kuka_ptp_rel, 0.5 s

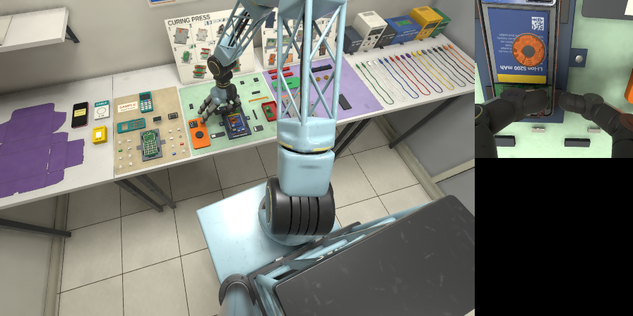R joints 24 41 25 117 -33 29 -57, 632 -27 33, 0 2 -100, 13 99 2, 11, tips 0 -18 159, 30 115 164, 0 15 161, -30 116 164. Torso joints 502. Base. Camera -2 178 832, 42 -18 -89, -39 -92 0

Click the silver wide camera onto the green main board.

PTP_REL {A1 -0.87, A2 1.13, A3 -0.94, A4 -0.22, A5 -0.65, A6 -1.01, A7 0.66}
GRIP(11.9)
SET_thumb({thumb_x 0.0, thumb_y 0.3, thumb_z -1.0})
SET_index({index_x 0.0, index_y 3.8, index_z -4.0})
SET_ring({ring_x 0.0, ring_y 3.8, ring_z -3.3})
